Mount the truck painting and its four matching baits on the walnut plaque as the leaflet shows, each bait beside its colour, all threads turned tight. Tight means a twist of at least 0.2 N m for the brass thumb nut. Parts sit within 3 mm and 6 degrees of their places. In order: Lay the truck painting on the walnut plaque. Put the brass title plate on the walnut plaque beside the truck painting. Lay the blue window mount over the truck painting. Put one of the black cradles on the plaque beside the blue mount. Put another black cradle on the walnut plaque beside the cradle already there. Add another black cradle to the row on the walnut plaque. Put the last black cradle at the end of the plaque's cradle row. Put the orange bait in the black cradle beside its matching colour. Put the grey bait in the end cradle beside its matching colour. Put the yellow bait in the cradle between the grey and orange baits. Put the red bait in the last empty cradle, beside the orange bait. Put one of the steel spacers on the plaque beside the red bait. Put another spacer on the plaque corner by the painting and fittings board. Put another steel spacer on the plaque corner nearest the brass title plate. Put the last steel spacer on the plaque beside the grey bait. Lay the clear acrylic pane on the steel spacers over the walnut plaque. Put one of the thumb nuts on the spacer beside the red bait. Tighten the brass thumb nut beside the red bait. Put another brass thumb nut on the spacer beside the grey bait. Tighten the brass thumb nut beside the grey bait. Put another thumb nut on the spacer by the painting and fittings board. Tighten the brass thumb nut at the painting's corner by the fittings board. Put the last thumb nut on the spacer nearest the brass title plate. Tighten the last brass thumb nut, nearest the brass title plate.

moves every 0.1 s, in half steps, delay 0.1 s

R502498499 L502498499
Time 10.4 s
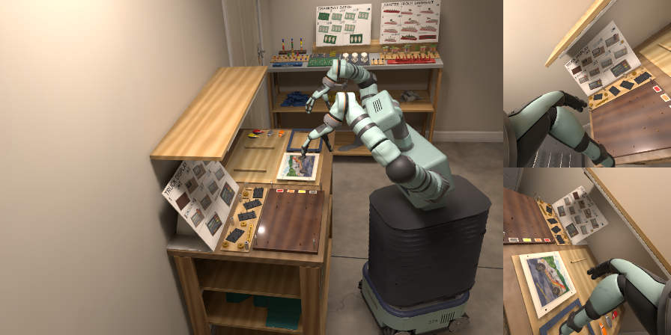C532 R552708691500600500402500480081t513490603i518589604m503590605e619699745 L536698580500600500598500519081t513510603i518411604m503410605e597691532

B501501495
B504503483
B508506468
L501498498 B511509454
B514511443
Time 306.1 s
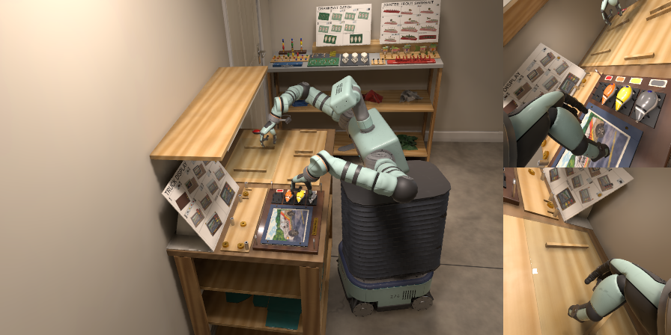C532 R491754712507600500407506463029t513511605i513568605m506537562e549721786 L520747586500600500585500447041t513498604i512424605m506463562e605720544

R479506604501472504500
R479506604499472502500
R479504604499472502500
R479504604501472504500
R479504602501474504500
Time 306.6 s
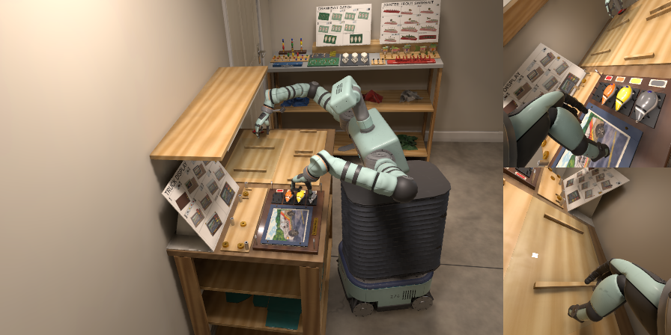C532 R484756741503600500421503439029t513511605i513568605m506537562e561726796 L520747586500600500585500447041t513498604i512424605m506463562e605720544

R481506596499474502500
R484506587499476502500
R485506575501480504500
R489510561501484502500
R493512548502488501500
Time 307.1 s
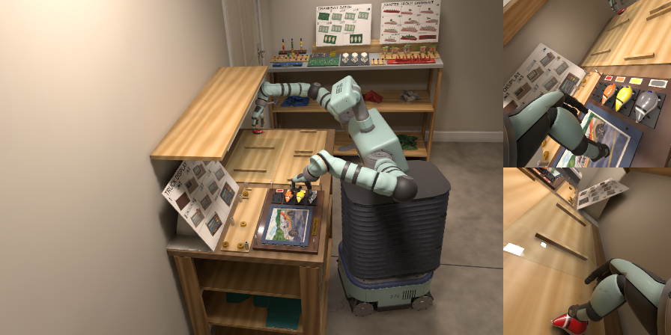C532 R479759765500600499436500423029t513511605i513568605m506537562e562729798 L520747586500600500585500448041t513498604i512424605m505463562e605720544

R495512532501492502500
R497514518501494502500
R500508508
hold
hold
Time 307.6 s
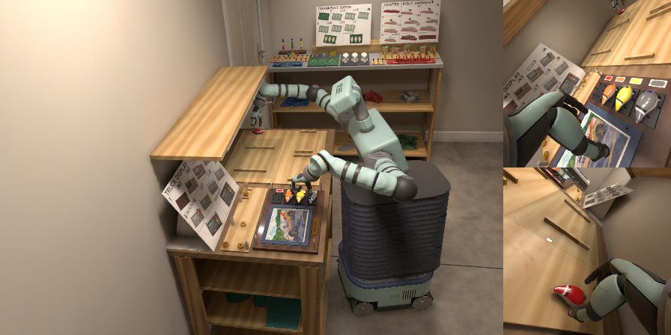C532 R477762772499600500441500419029t513511605i513568605m506537562e561731797 L520747586500600500585500448041t513498604i512424605m505463562e605720544

hold
hold
R501510496501502498500
R500524494
R499526496
R501518498
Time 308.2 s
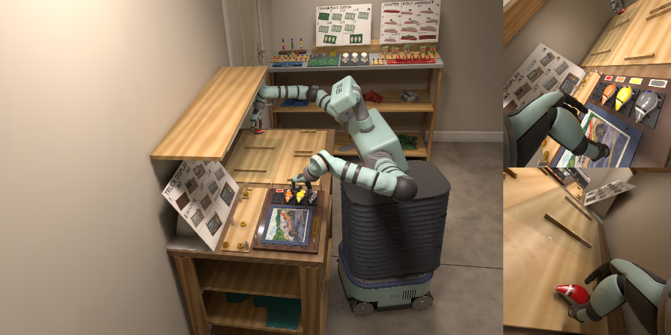C532 R477767771500600500440500420029t513511605i513568605m506537562e560732798 L520747586500600500585500448041t513498604i512424605m505463562e605720544

R502508501
R504500501
hold
hold
Rt500503500i500497500
Rt500505500i500495500
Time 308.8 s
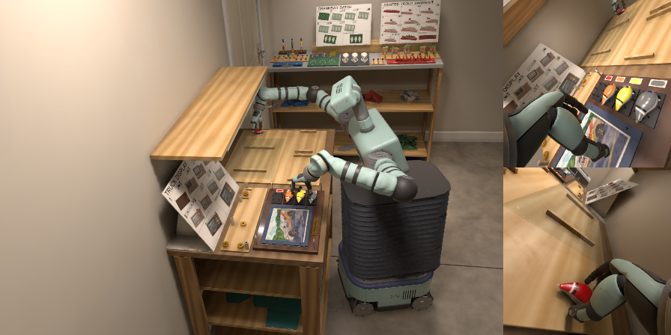C532 R477768771500600500440500420028t513511605i513567605m506537562e561733798 L520747586500600500585500448041t513498604i512424605m506463562e605720544

Rt500505500i500495500
Rt500505500i500495500
Rt500504500i500495500
Rt500504500i500495500
Rt499500500i500499500
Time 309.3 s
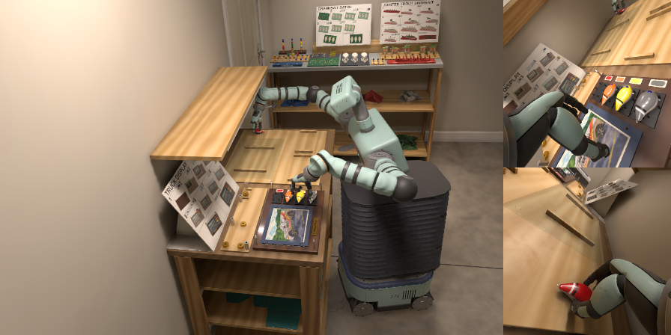C532 R477768771500600500440500420019t513517605i512561605m506537562e561733798 L520747586500600500585500448041t513498604i512424605m505463562e605720544

Rt500504499i501496499
R502496501t500507499i501493499m500500497
R502488501
R502476499t501507499
R502468499t501508499i501493499m500500497
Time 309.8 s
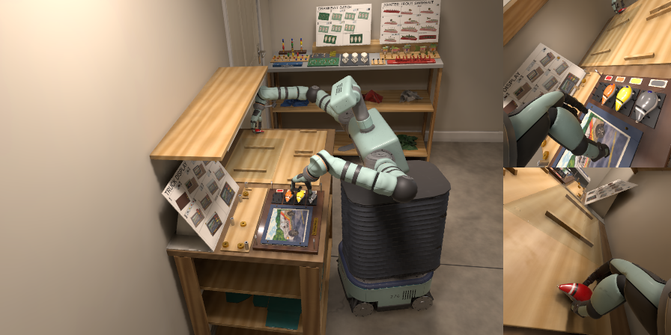C532 R477766771500600500440500420018t513518605i513560606m506537559e560732797 L520747586500600500585500448041t513498604i512424605m505463562e605720544

R502466499
R502470499m500500497
R502476501
R502484501
Ri500492498m500501498
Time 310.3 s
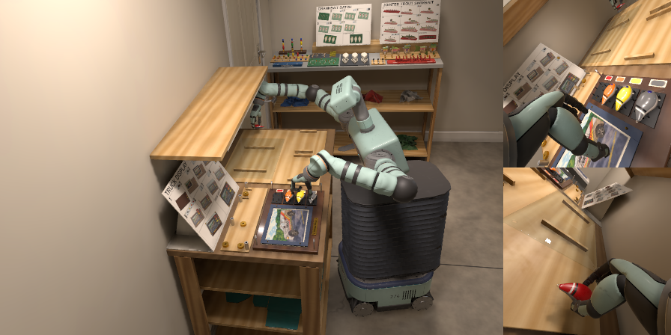C532 R477759771500600500440500420017t513518605i513560606m506537556e560730797 L520747586500600500585500448041t513498604i512424605m505463562e605720544

hold
hold
B500502499
B500508498
B499516496
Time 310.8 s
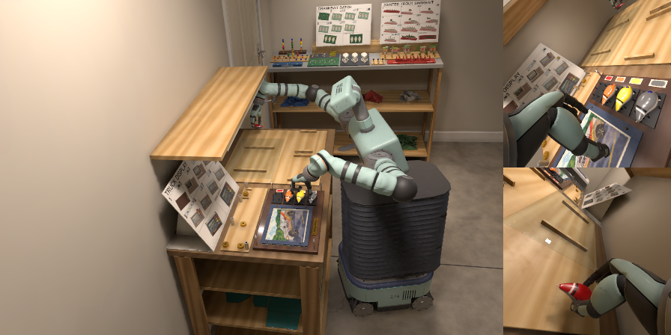C532 R477760771500600500440500420018t513518605i512559605m506538554e560730795 L520747585500600500585500447041t513498604i512424605m505463562e605720543

B498524493
B498532490
B498540488
B498546486
B498552484
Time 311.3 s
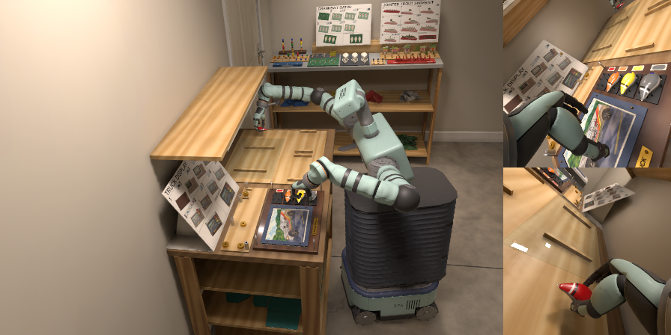C532 R483760757500600500437500422018t513518605i512559605m506538554e567730779 L519747570500600500583500444041t513498604i512424605m505463562e602720525

B498558483
B497562482
B497565481
B497567481
B497568480
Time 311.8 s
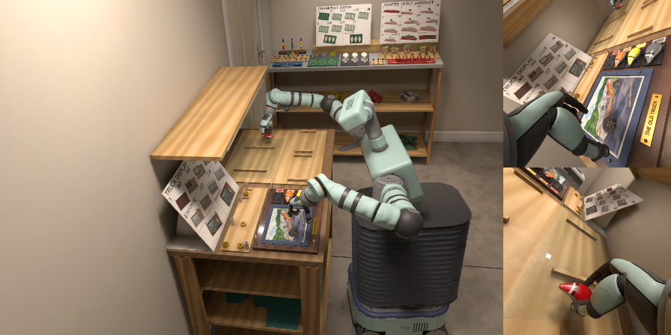C532 R492759733500600500431500427018t513518605i512559605m506538554e577730749 L514747544500600500579500438041t513498604i512424605m505463562e593719493

B497568480
B497568480
B497566480
B498563481
B498558483
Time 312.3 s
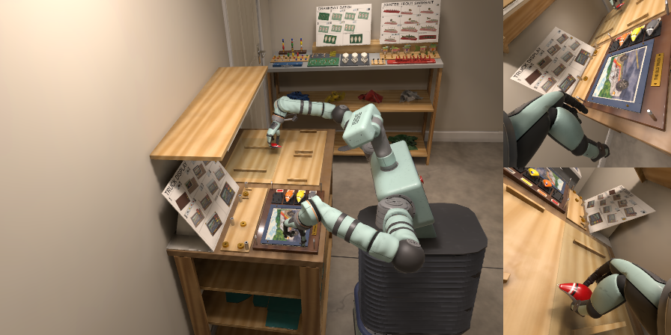C532 R500759707500600500426500433018t513518605i512559605m506538554e586731716 L507747517500600500574500432041t513498604i512424605m505463562e582720460

Rt499507499 B497553485
B497547486
B498541488
B499534490
B499526492
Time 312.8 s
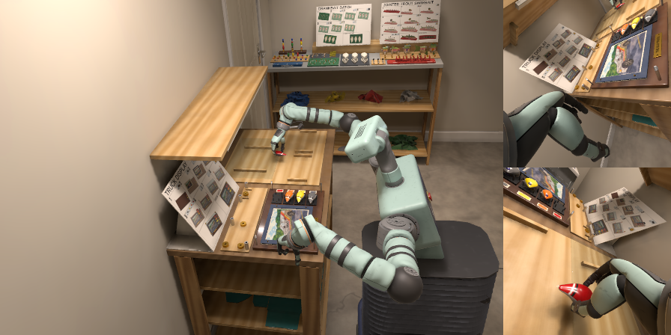C532 R503759688500600500423500437018t512518605i512559605m506538554e590730694 L501747498500600500570500429041t513498604i512424605m505463562e573719438

B499517495
B499509497
hold
hold
hold
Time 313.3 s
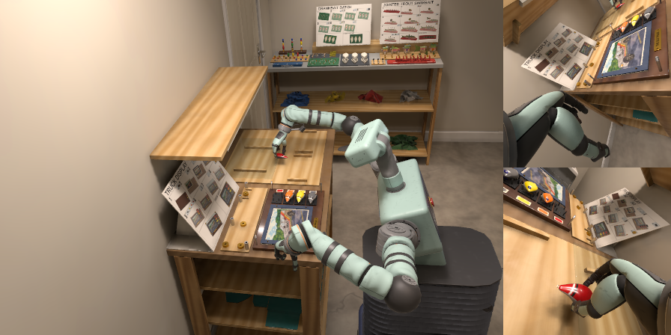C532 R504759686500600500422500437018t512518605i512559605m506538554e591730690 L500747495500600500569500428041t513498604i512424605m505463562e571719434

hold
Rt501508498i501493499
hold
hold
hold
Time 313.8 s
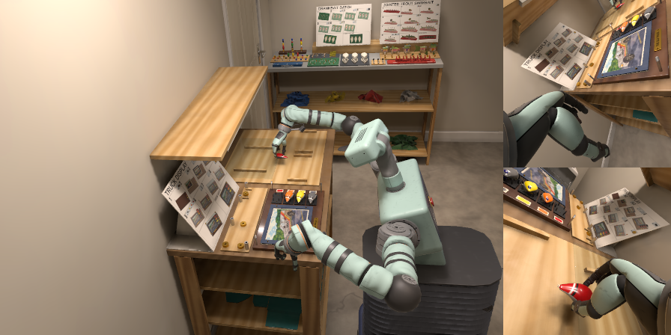C532 R504759686500600500422500437018t513518604i512560605m506538554e591730690 L500747495500600500569500428041t513498604i512424605m505463562e572720434

R501480490500504500500
R500464477500512500500
R499462452499526502500
R496470426499538502500
R493480407500548500500
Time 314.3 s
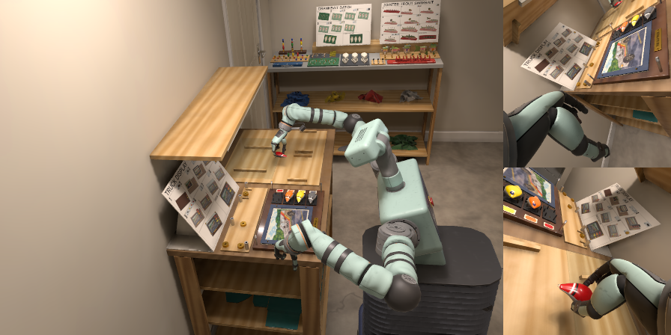C532 R503753675500600500412500453018t513518604i512560606m506538554e593727690 L500747495500600500569500428041t513498604i512424605m505463562e572719434

R492490396500554500500
R493496392498556501500
R493498392498558501500
R493496392498558501500
R491496392497558503500
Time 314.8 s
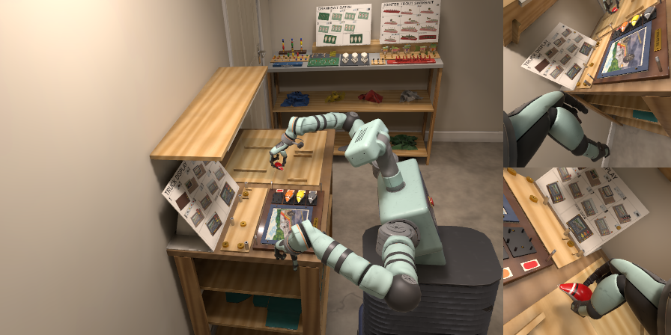C532 R501752646500600500400500505018t513518604i512560606m506538554e585723686 L500747495500600500569500428041t513498604i512424605m505463562e571720434

R492496396499556504500
R492496402499554502500e415462434
R494502411499548502500
R497508424499540502500
R498516441498532501500
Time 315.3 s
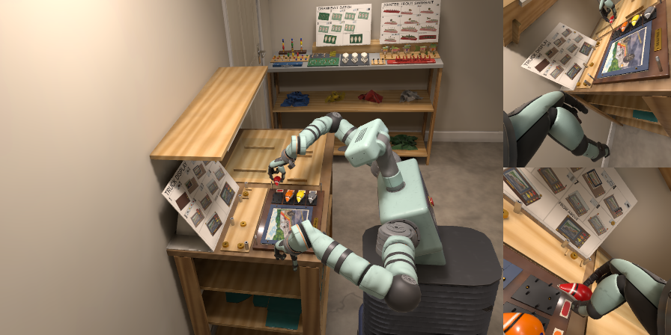C532 R498753620498600501414498550018t513518604i512560606m506538554e563714669 L500747495500600500569500428041t513498604i512424605m505463562e571719434

R499522458498524501500
R500524477500514500500
R503520490500506500500
R503510497
hold
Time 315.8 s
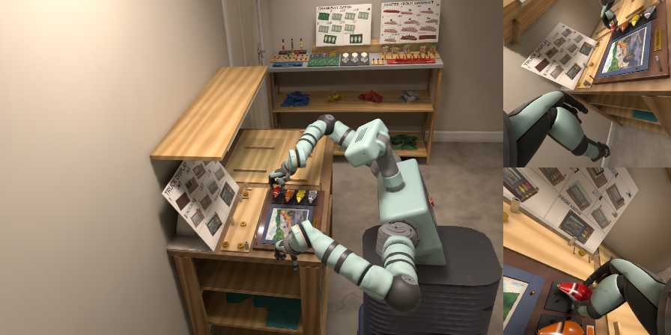C532 R497759613498600501421498561018t513518604i512560606m506538554e558713663 L500747495500600500569500428041t513498604i512424605m505463562e572719434

hold
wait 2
R500500500496496501500
R499504502491492504500
R501506502
R502508501498498501500
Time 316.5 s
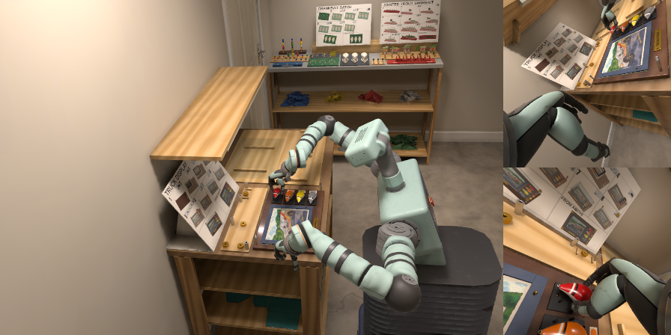C532 R497761613497600496419499558018t513518604i512560606m506538554e558715665 L500747495500600500569500428041t513498604i512424605m505463562e572719434

R502512501
R502514501
R502510501
R504508501
hold
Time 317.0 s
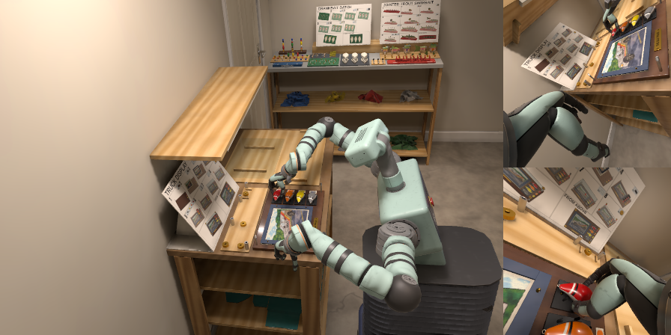C532 R497764613496600496418499558018t513518604i512560606m506538554e558717665 L500747495500600500569500428041t513498604i512424605m505463562e572719434

hold
hold
Rt500503499i500496499
Rt500501500i500500501
Rt500499500i500501500
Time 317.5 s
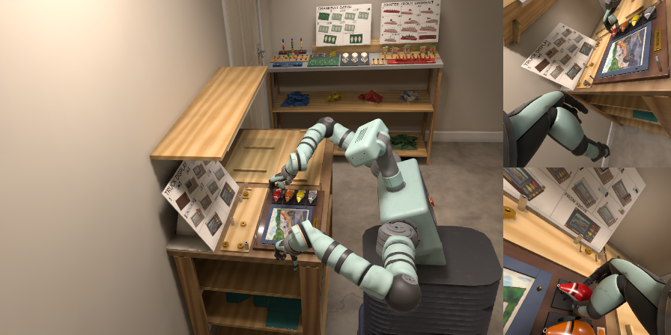C532 R497765613496600496418499558019t513518604i512560605m506538554e558717665 L500747495500600500569500428041t513498604i512424605m506463562e572719434

Rt500498500i500502500
Rt500497500i500502499
Rt500497500i500503500
Rt500497500i500505500m500499503
Ri500503500m500499505
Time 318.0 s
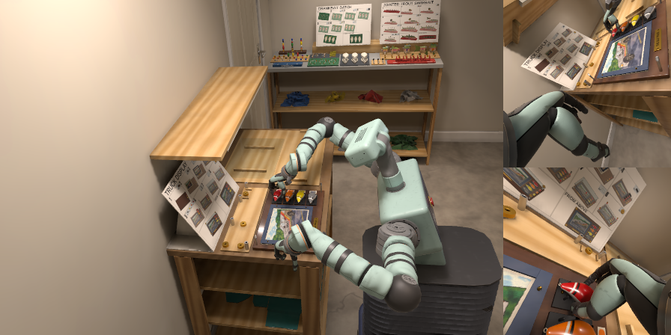C532 R497765613496600496418499558023t513515604i512563605m506538554e558717665 L500747495500600500569500428041t513498604i512424605m505463562e572719434

Rm500499506
Ri501500500m500500505
R502492501
R502484501
R502478501m500500501
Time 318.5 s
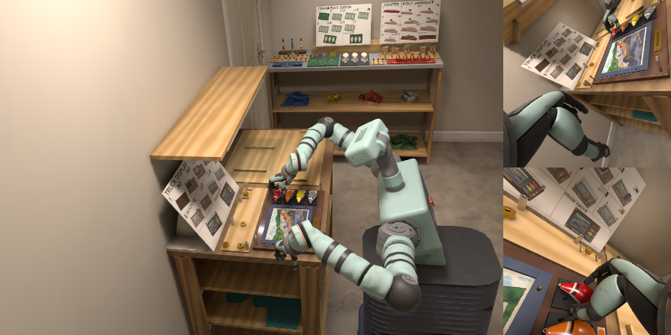C532 R497764613496600496418499558025t513513604i513566606m506537561e558716665 L500747495500600500569500428041t513498604i512424605m505463562e572719434

R501476502
R503478503
R504482501
R502488501
hold
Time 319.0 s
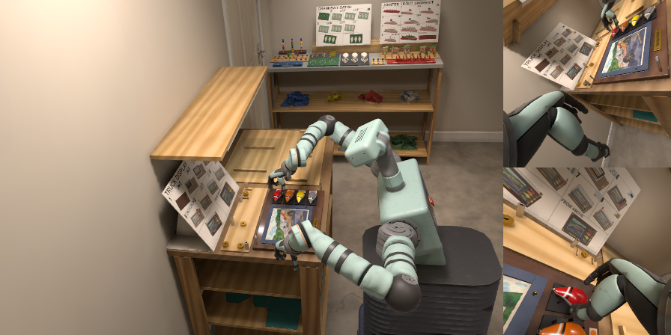C532 R497759613496600496418499558025t513513604i513566606m506537562e559714665 L500747495500600500569500428041t513498604i512424605m505463562e572719434

hold
hold
R504484501
R504474501
R504474501
R502478501
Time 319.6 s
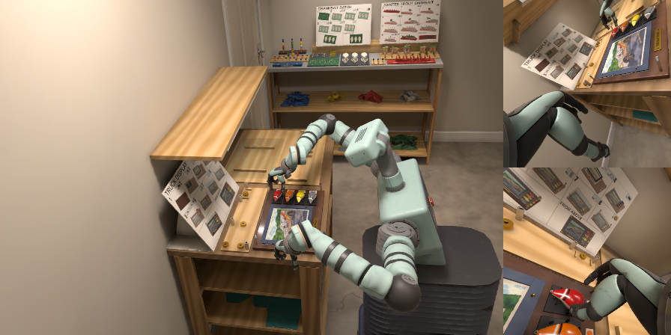C532 R497756613496600496418499558025t513513604i513566606m506537562e559712665 L500747495500600500569500428041t513498604i512424605m506463562e572719434

hold
R501494502
hold
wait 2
Rt500497501i500504501m499500504
Rt500490501i502511501m499504519
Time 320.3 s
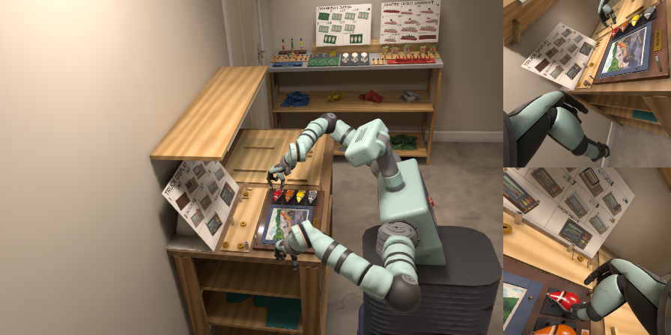C532 R497754613496600496418499558025t513513604i513566606m506537562e560712664 L500747495500600500569500428041t513498604i512424605m505463562e572719434

Rt500483500i504516500m499524537
Rt500480499i505519498m499544538
Rt500485498i505513498m500547524
Ri504507498m502530506
Rm502516499
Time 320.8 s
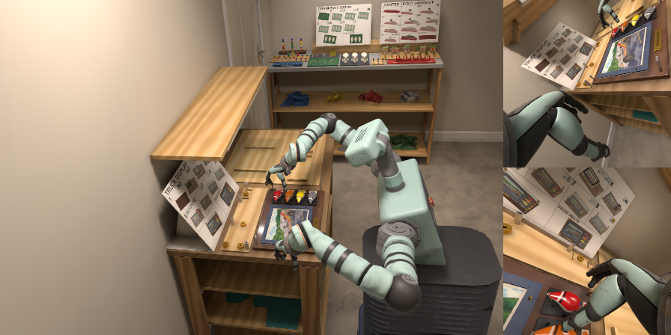C532 R497754613496600496418499558080t512491604i519588605m504580606e560712664 L500747495500600500569500428041t513498604i512424605m505463562e572719434

hold
Rm500504500
hold
R499494504t500509501i500497500m500493500
R493488509t500515501i500491500m500487500
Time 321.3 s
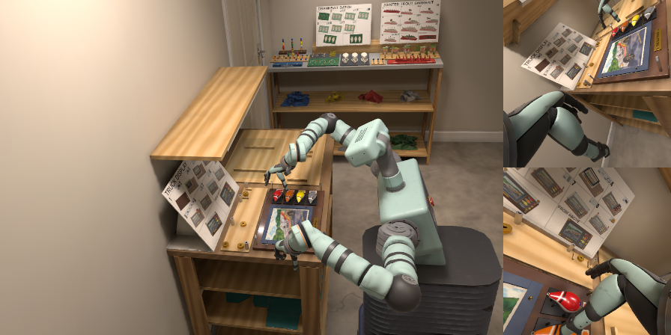C532 R496753614496600496418499558081t512491604i520584606m505588605e560712664 L500747495500600500569500428041t513498604i512424605m505463562e572719434

R485486517502498501500t500515501i500491500m500487501
R475490524t500512500m500487500
R465494529501498498500t500512500i500494499m500488500
R459498534501498498500t500513500i500491499m500488500
R454502539502498501500t500512500i500490499m500488500
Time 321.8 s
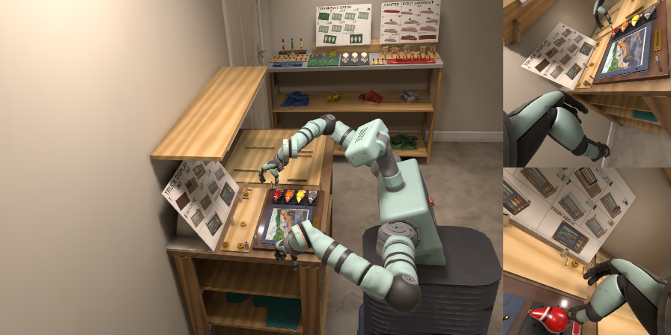C532 R488752620498600497417500556044t512512605i520571606m505568605e558715665 L500747495500600500569500428041t513498604i512424605m505463562e572719434

R451504542502498501500t500509500i500489500m500490500
R451506542502498499500t500503500m500495500
R454506539502496501500t500502500m500497500
R457506536502496501500t501500500i500499500m500499500
R462508533t501505499i500498499m500497499
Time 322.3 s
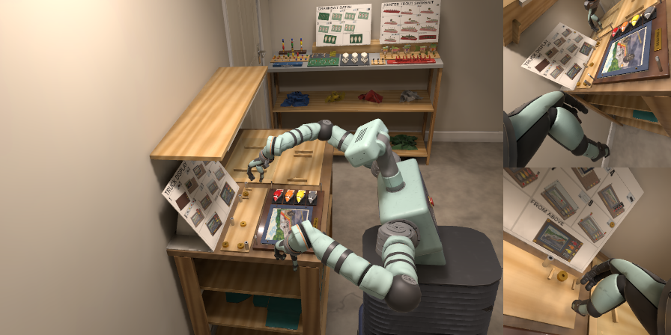C532 R474754631500600499416501554027t512520605i520560606m505558605e555720663 L500747495500600500569500428041t513498604i512424605m505463562e572719434

R467510528t500501500i500499500m500499500
R472508525502498501500t500504499i500497499m500498499
R478508521t500499500i500498500m500501500
R482508518
R486510513
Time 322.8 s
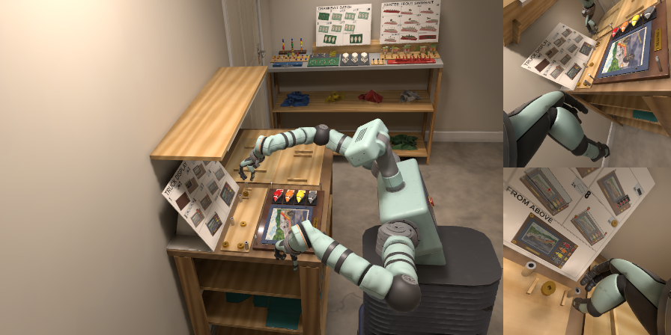C532 R466757638501600499415501553022t513522604i520558605m505557605e552724661 L500747495500600500569500428041t513498604i512424605m505463562e572719434

R492510508
R496508505
R501502504
hold
hold
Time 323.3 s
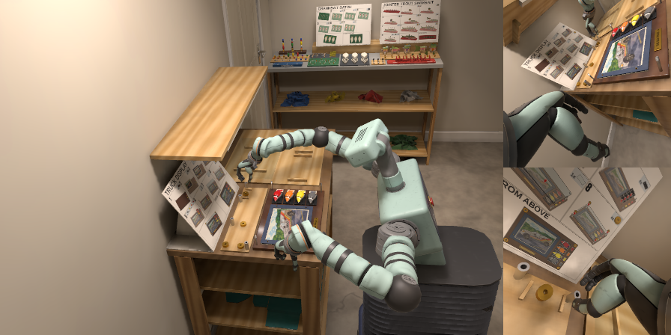C532 R464760639500600500415500553023t513522604i520557605m505558605e551726661 L500747495500600500569500428041t513498604i512424605m505463562e572719434

hold
hold
R502512501502498501500
R502526501
R502526501
R501518502
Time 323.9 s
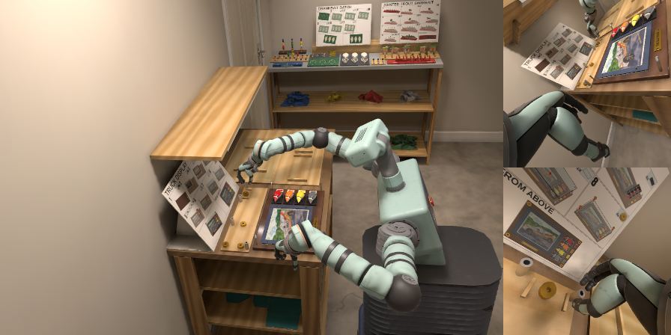C532 R464764639500600501415500552023t513522604i520557605m505558605e551728661 L500747495500600500569500428041t513498604i512424605m506463562e572719434

R502508501
hold
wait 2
Rt500504500i500496500m500496500
hold
Ri500496500m500496500
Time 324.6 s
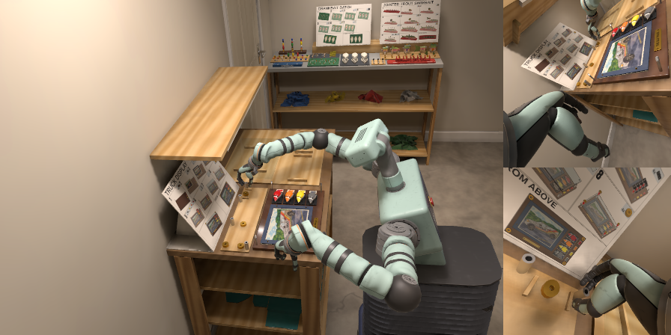C532 R464766639500600501415500552020t513523604i520556605m505556605e551729661 L500747495500600500569500428041t513498604i512424605m505463562e572719434

Rt500503500i500496500m500496500
Rt500503500i500496500m500496500
Rt500503500i500496500m500496500
Rt500503500i500496500m500496500
Rt499503500i500496500m500496500
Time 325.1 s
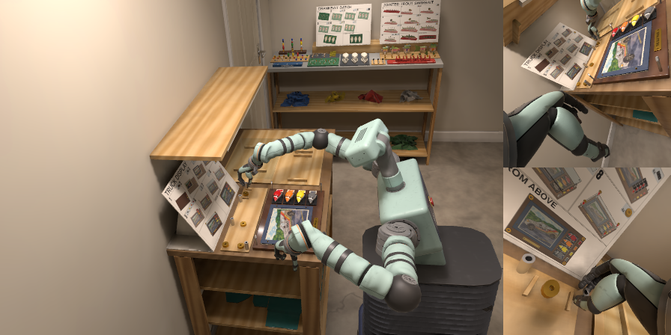C532 R464766639500600501415500552010t513528604i520550605m505550605e551729661 L500747495500600500569500428041t513498604i512424605m505463562e572719434

Rt499499500i500496500m500501500
Ri500495500
Rt500504499i500499499m500498499
Rt501510498i499499499m500495499
R506492500t501508498i500501499m500496499
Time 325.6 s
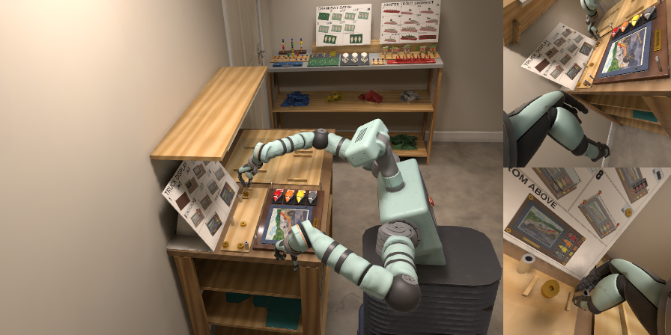C532 R464766639500600501415500552008t512527604i520546605m505550605e551729661 L500747495500600500569500428041t513498604i512424605m505463562e572719434

R511480499t501505498
R523466494i500498499
R539454488t500505498i499497499m500496498
R557452481t500506499
R569452478t500507498i499497499m500495498
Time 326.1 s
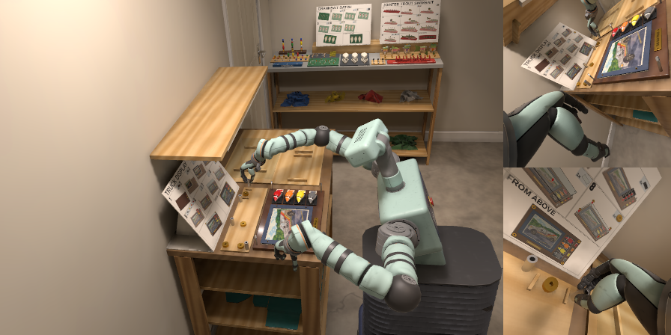C532 R470758637499600501415499552007t513529604i520547605m505549605e555723665 L500747495500600500569500428041t513498604i512424605m505463562e572719434

R571456476t500508498i499497499
R567462477t500509497
R557470481
R550478485
R539488488499502498500
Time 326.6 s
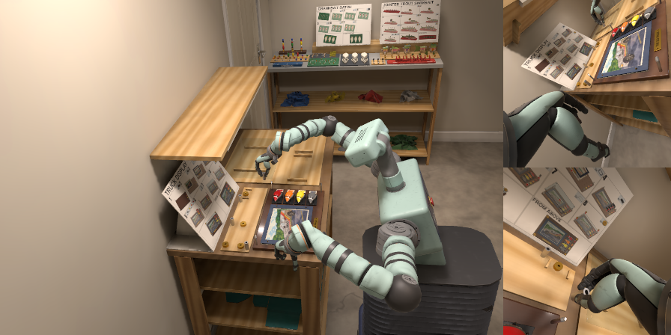C532 R487749631499600501415499552006t513529604i519547605m506549605e563716670 L500747495500600500569500428041t513498604i512424605m505463562e572719434

R527500491
R518504495t500506498i500497499
Rt500505499i500498499m499496498
hold
hold
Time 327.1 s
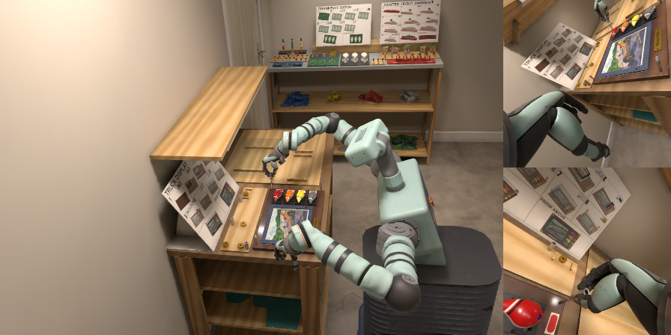C532 R492749629500600500415500553006t513529604i520547605m505549605e564715670 L500747495500600500569500428041t513498604i512424605m505463562e572719434

Ri500499500
hold
hold
R504500501
R504502501
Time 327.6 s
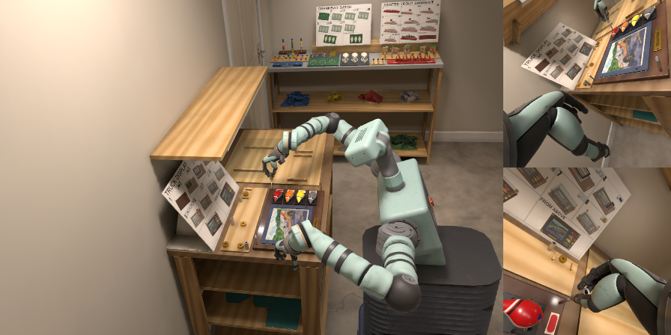C532 R492749629500600500415500553006t514529604i520547605m505549605e564715671 L500747495500600500569500428041t513498604i512424605m505463562e572719434

R501506502
R501508502
R502508501
R504508501
R504506501
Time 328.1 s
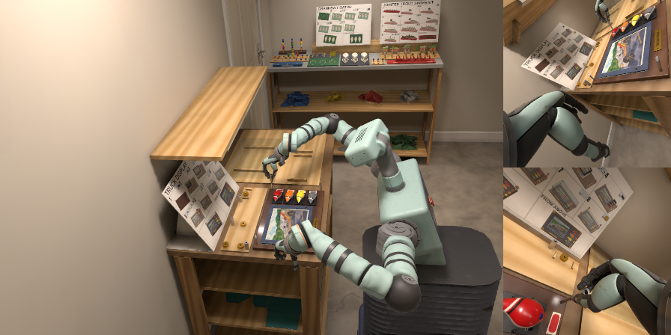C532 R492752629500600500415500553006t514529604i520547605m505549605e564716671 L500747495500600500569500428041t513498604i512424605m505463562e572719434

R502502501
R502500501
hold
Rt498505498
hold
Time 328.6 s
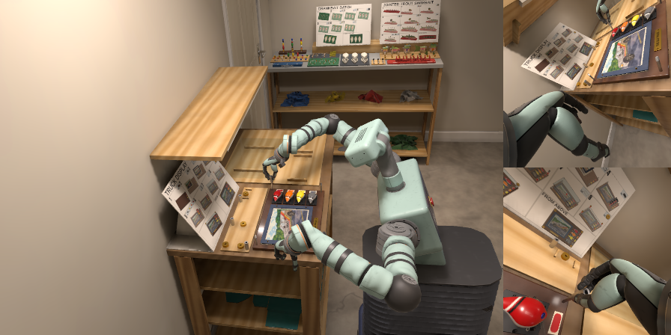C532 R492753629500600500415500553006t514529604i520547605m505549605e564717671 L500747495500600500569500428041t513498604i512424605m505463562e572719434

R504500501
R504512501
R502524501
R502532501
R502532501
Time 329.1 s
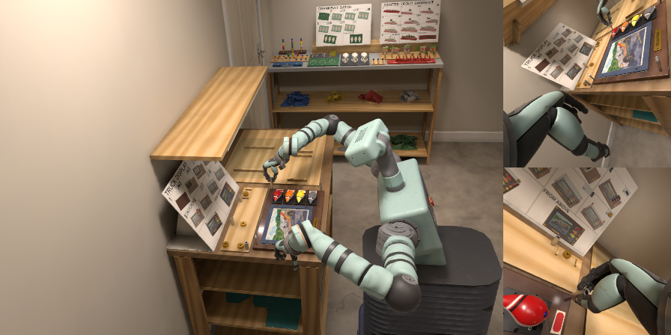C532 R492757629500600500415500553006t513529604i520547605m505549605e563719672 L500747495500600500569500428041t513498604i512424605m505463562e572719434

R504526501
R504518501
R504508501
hold
hold
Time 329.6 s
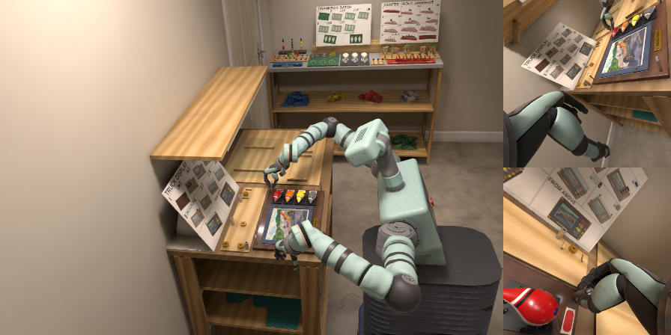C532 R492763629500600500415500553006t513529604i520547605m505549605e563721672 L500747495500600500569500428041t513498604i512424605m505463562e572719434

Rt499504499
R502498501t500501500m500499500
Rt500499500i500501500m500501500
Rt500499500i500502500m500502500
Rt500498500i500503500m500502500
Rt500497500i500503500m500503500
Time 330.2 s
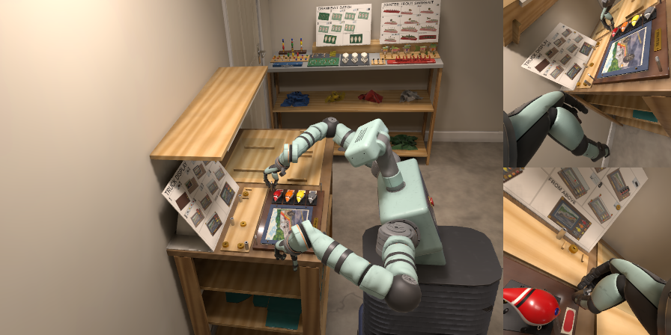C532 R492763629500600500415500553010t513528604i520548605m505551605e563721672 L500747495500600500569500428041t513498604i512424605m505463562e572719434

Rt500494500i500507500m500506500
Ri500508500
hold
hold
Rt500499500
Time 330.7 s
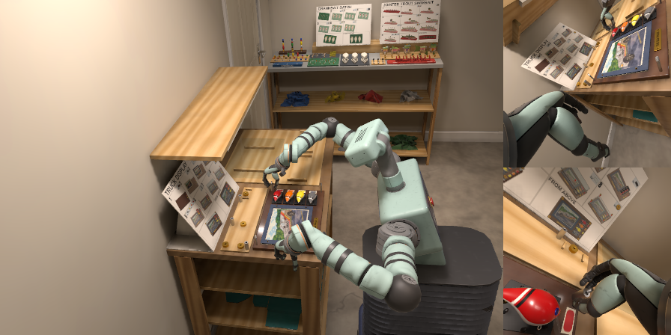C532 R492763629500600500415500553022t513522604i520557605m505557605e563721672 L500747495500600500569500428041t513498604i512424605m505463562e572719434

R504490501
R502484501
R502480501
R502480501
R502484501m501500500
